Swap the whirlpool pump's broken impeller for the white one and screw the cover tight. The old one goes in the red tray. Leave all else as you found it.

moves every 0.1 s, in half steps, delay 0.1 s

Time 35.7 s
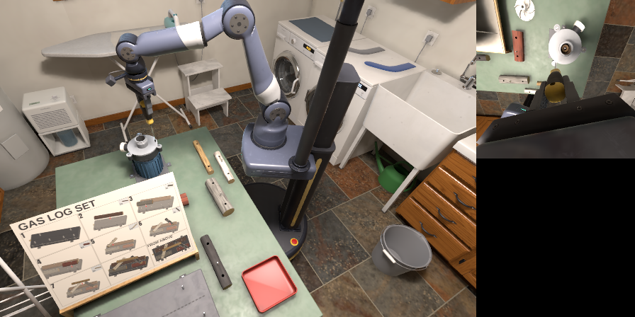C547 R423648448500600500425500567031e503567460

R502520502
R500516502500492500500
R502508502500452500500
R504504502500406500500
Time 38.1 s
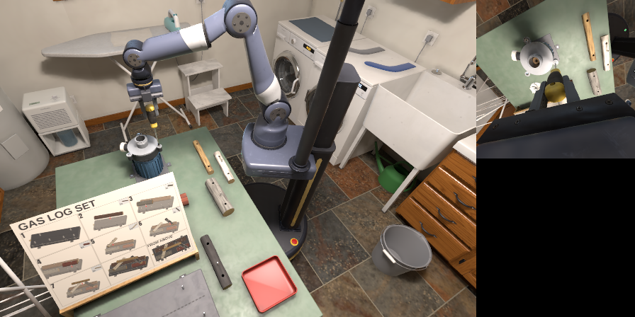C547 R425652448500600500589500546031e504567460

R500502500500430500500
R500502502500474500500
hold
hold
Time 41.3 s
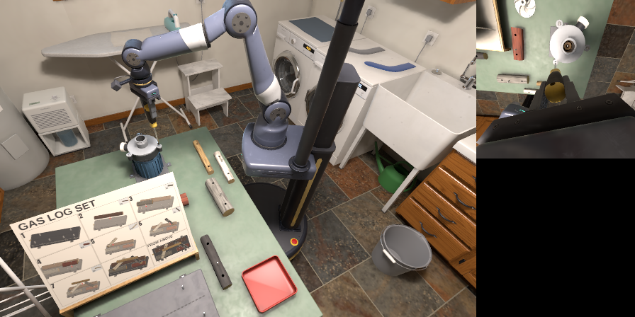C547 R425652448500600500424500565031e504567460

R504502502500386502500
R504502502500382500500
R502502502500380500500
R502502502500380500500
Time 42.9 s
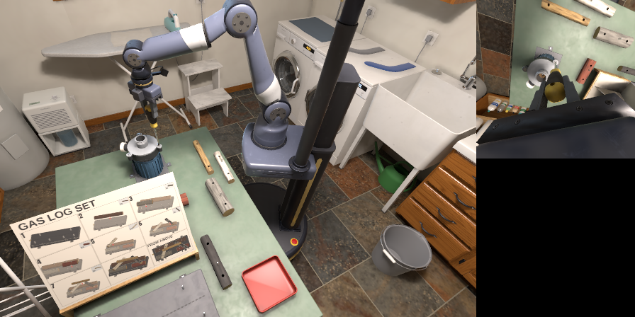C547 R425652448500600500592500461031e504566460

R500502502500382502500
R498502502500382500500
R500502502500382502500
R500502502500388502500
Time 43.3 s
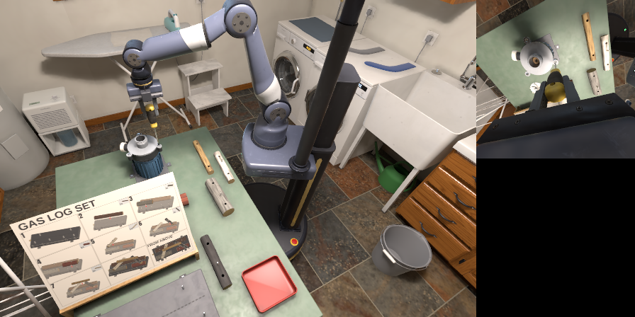C547 R425652448500600500589500546031e504567460

R500502502500430502500
hold
hold
hold
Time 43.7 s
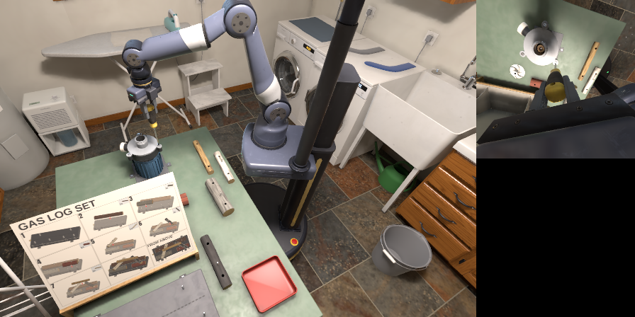C547 R425652448500600500552500585031e503567460

R502492502500496502500
R502484502500500502500
R502484502500544500500
R502492500500594498500
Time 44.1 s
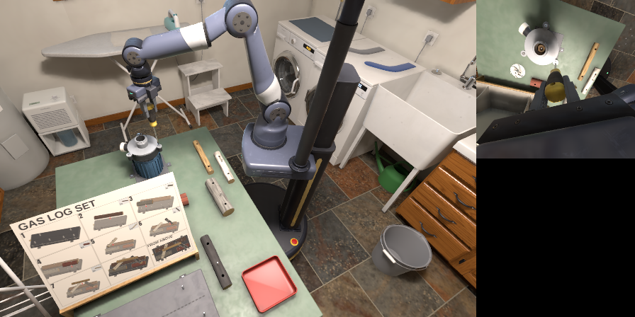C547 R425650448499600500555500583031e504566460

R502498502500616498500
R502498502500618500500
R502498502500620500500
R502498500500618500500
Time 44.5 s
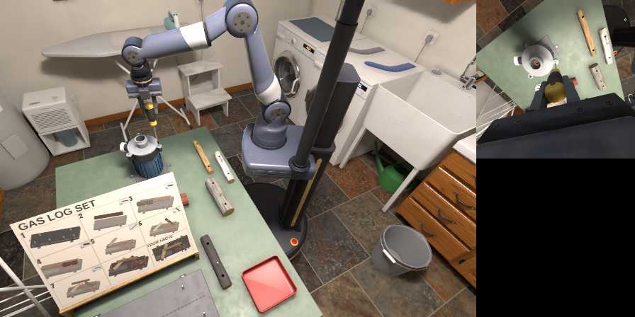C547 R425650448500600500599500513031e505566460

R502500502500618498500
R502500502500620498500
R502498502500618500500
R502498500500618500500
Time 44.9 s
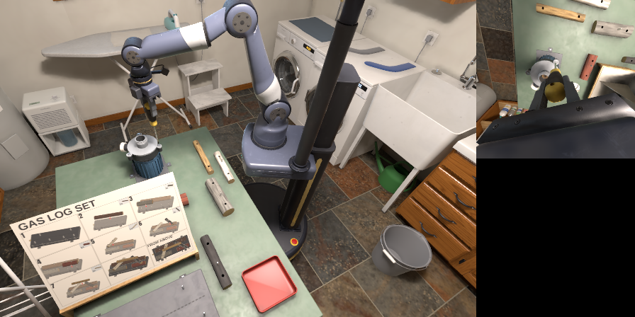C547 R425650448500600500573500431031e504566460

R504498500500620500500
R502498500500620500500
R502498500500620500500
R502498500498618500500
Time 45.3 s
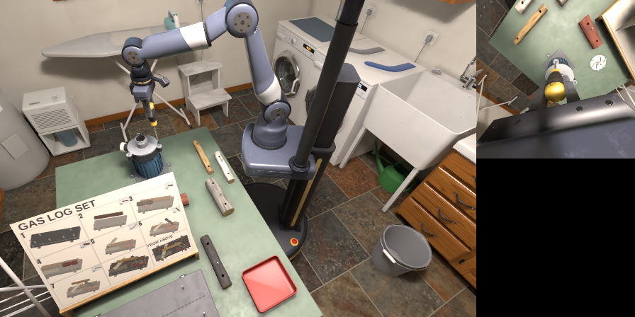C547 R425650448500600501492501400031e505566460

R502498502498618500500
R500498502500618500500
R500500502500622498500
R500498500500620500500
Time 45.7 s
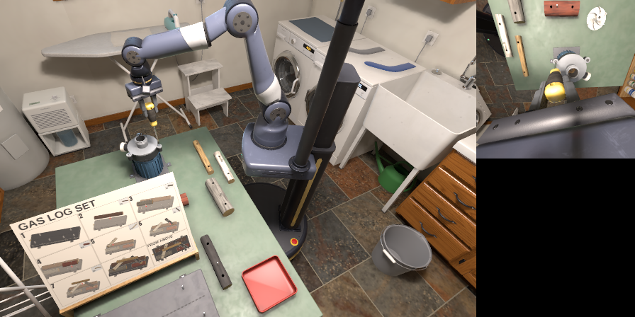C547 R425650448500600500417500444031e505566460

R500498502500620500500
R502498502500620500500
R502498502500618500500
R500500500500612500500
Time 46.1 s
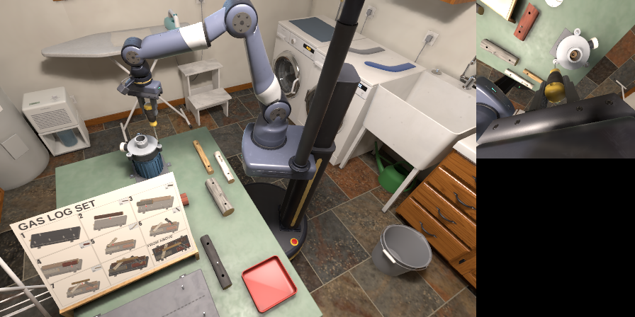C547 R425650448500600500404500529031e504566460

R500508500500570500500
R502516502500518500500
R502512502500456500500
R504504502500408500500
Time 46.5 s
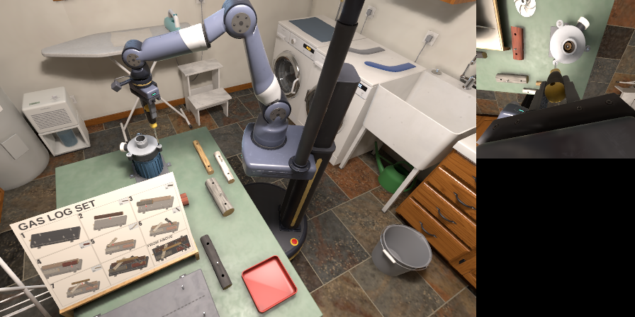C547 R425652448500600500421500561031e504567460

R504502502500386500500
R504502502500380500500
R502502502500380500500
R502502502500380500500
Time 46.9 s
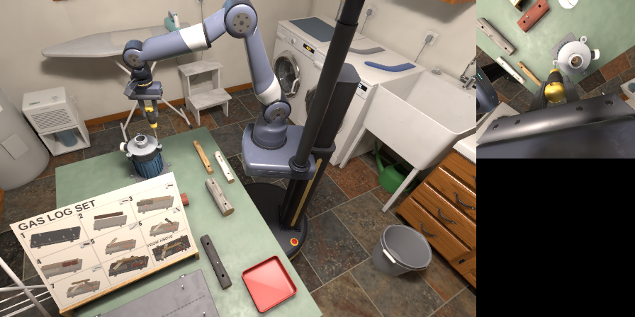C547 R425652448500600500402500482031e504566460

R502502504500380500500
R502502504500378500500
R502502504502378500500
R502502502502380502500
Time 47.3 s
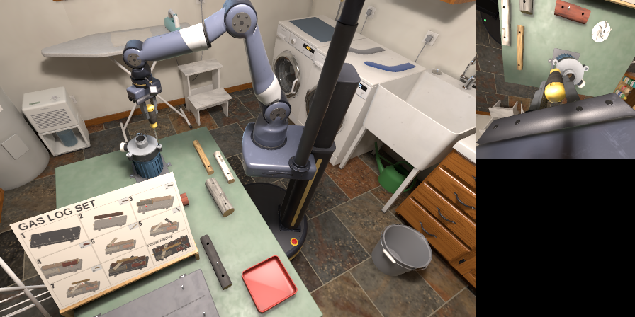C547 R425652448500600499451499413031e504566460

R502502504502378502500
R502502504502380502500
R500502504502380500500
R500502504502380500500
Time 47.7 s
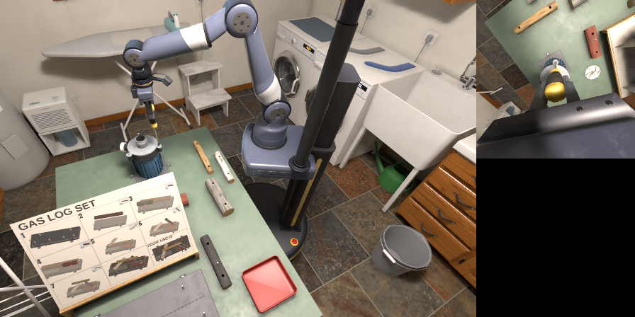C547 R425652448500600500538500407031e504566460

R500502504502380502500
R500502504500378502500
R500502502502380502500
R500502502502378502500
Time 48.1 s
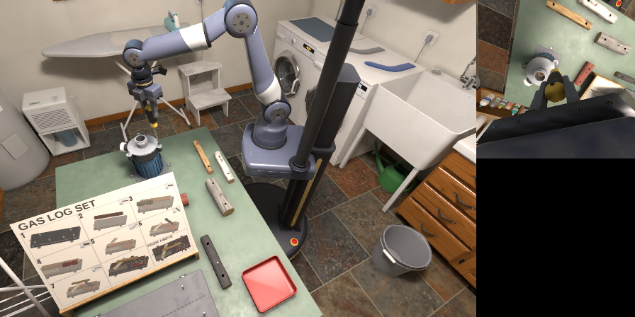C547 R425652448500600499596500471031e504566460

R500502502500380502500
R500502502500380502500
R500502502500380502500
R500502500500390502500
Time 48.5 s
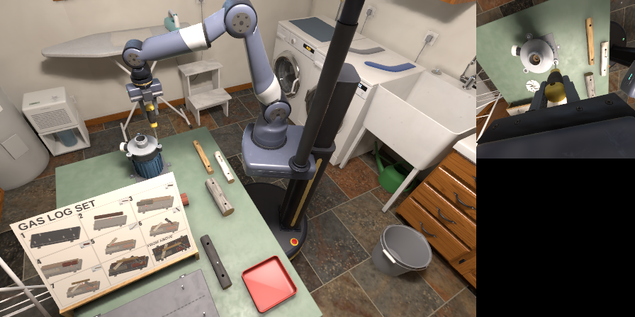C547 R425652448500600500583500556031e504567460

R500502502500430502500
hold
R502502502500494500500
hold
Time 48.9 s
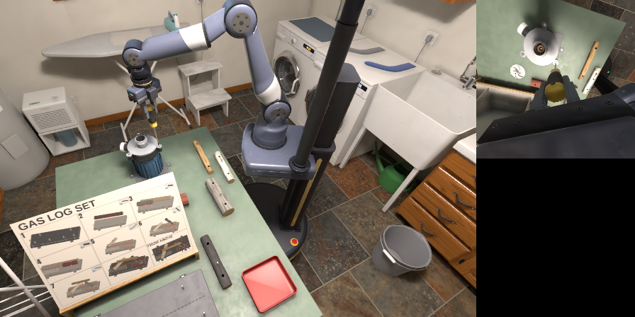C547 R425652448500600500553500585031e504567460

hold
R502492502500496500500
R502482502500500500500
R502484502500544500500
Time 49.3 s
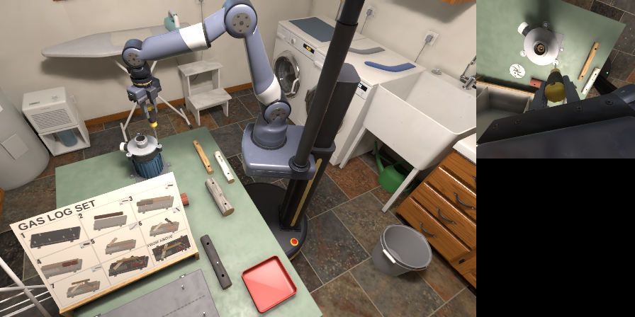C547 R425651448500600500552500586031e504567460

R502494502500592500500
R502498502500614500500
R502498502500618500500
R502498502500620498500
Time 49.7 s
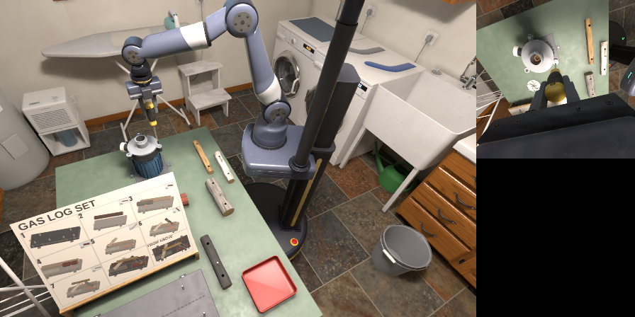C547 R425650448500600500594500535031e505566460

R502498500500618498500
R502498500500618500500
R502498500500618500500
R502498502500620500500
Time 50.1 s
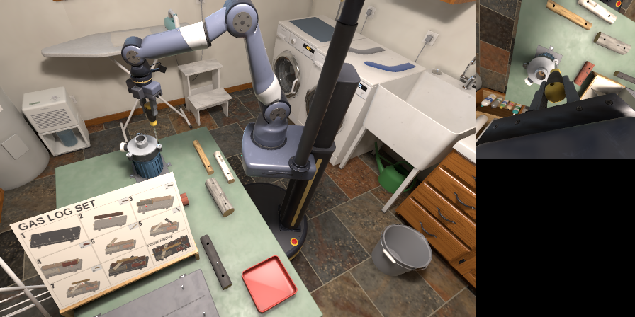C547 R425650448500600500586500449031e505566460

R502500502500618500500
R502498500500618500500
R502498500498620500500
R502498500498618500500
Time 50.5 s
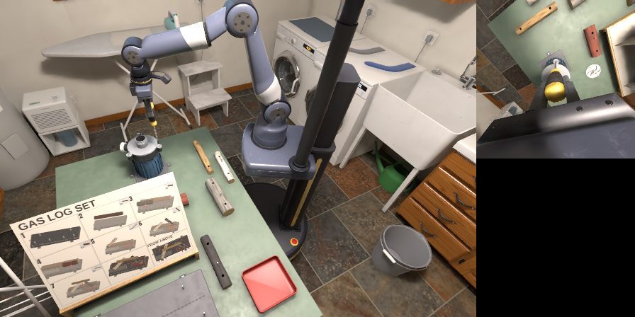C547 R425650448500600501514501401031e505566460

R502498502500620498500
R502498502500622498500
R502500500500618500500
R502498500500618500500
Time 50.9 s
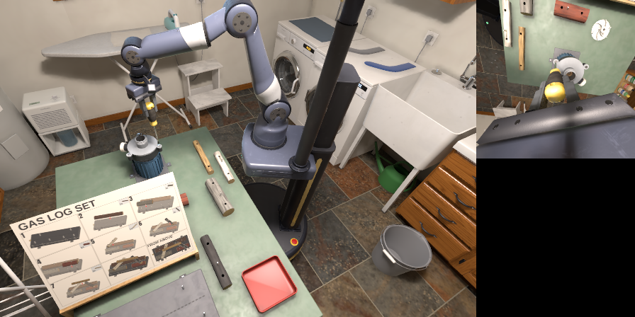C547 R425650448501600500431500428031e504566460

R500498502500618500500
R500498502500620500500
R500498502500618500500
R500498502500620500500
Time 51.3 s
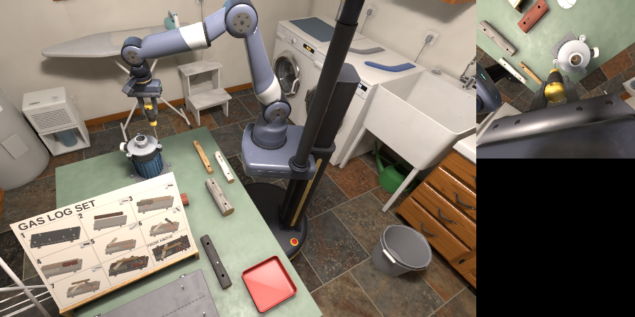C547 R425650448500600500400500507031e504566460

R500500502500612500500
R502508502500570500500
R502516502500516500500
R502512500500454500500
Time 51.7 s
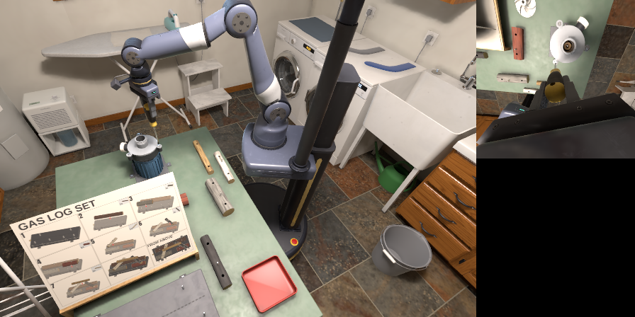C547 R425651448500600500424500566031e504566460

R504504500500406500500
R504502502500386502500
R504502502500382500500
R502502502500382500500
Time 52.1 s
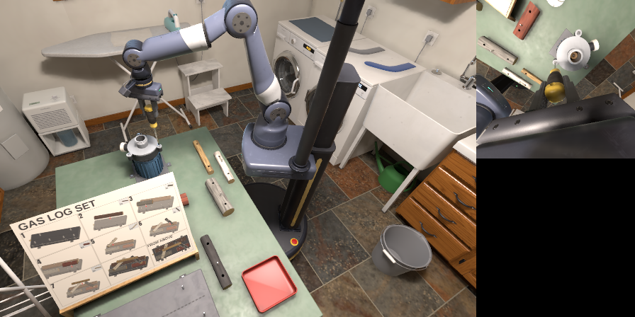C547 R425652448499600500400499503031e504566460

R502502502500382500500
R502502504500380500500
R502502504500378500500
R502502502502380500500
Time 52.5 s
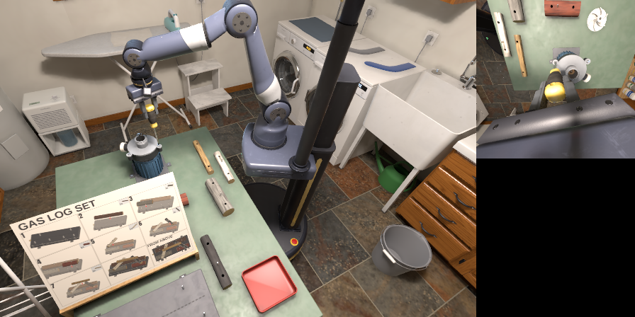C547 R425652448500600499434499425031e504566460

R502502502502382500500
R502502504502382500500
R502502504500382500500
R502502504502380502500
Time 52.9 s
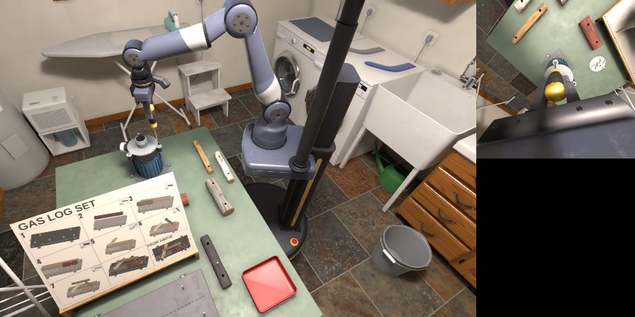C547 R425652448500600500516500401031e504566460

R502502504502380502500
R500502504502380502500
R500502504502382500500
R500502504502380500500
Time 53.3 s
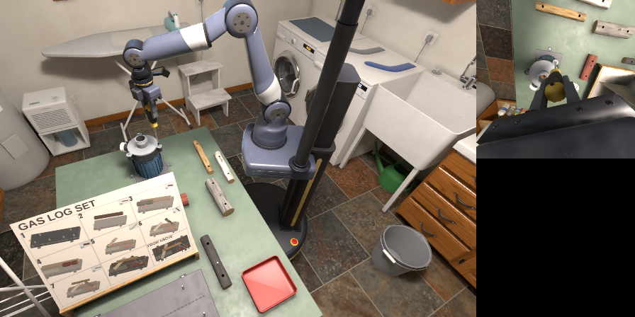C547 R425652448500600500587500450031e504566460

R500502502502380502500
R500502502500380502500
R500502502500380502500
R500502502500380502500
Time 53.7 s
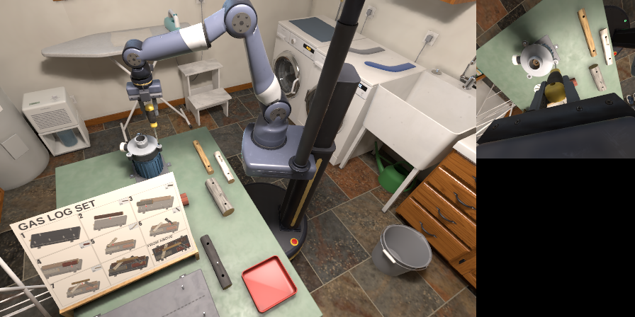C547 R425652448500600500593500537031e504567460

R500502502500390502500
R500502502500430502500
R500502502500474502500
hold
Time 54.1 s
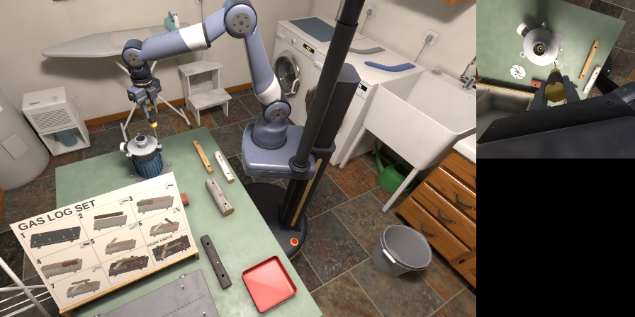C547 R425652448500600500553500585031e504567460

hold
R500492500500496500500
R500482500500500500500
R502484502500544502500
